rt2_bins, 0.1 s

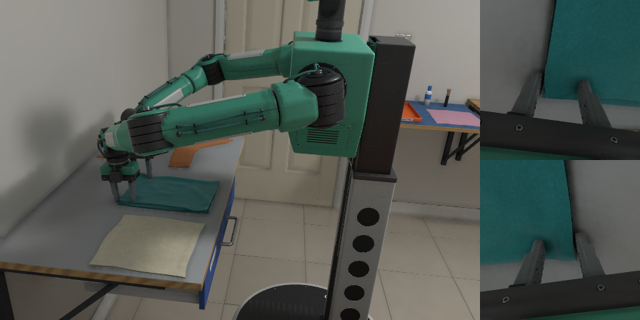R 639 -101 815, -10 0 -99, 99 -1 -10, 38. L 641 72 816, -11 0 -99, -99 1 11, 44. Base. Camera 155 1264 1523, 9 -91 -41, -99 -12 4

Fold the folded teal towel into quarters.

0 126 128 129 128 129 128 191 126 128 129 128 128 128 175 128 128 128
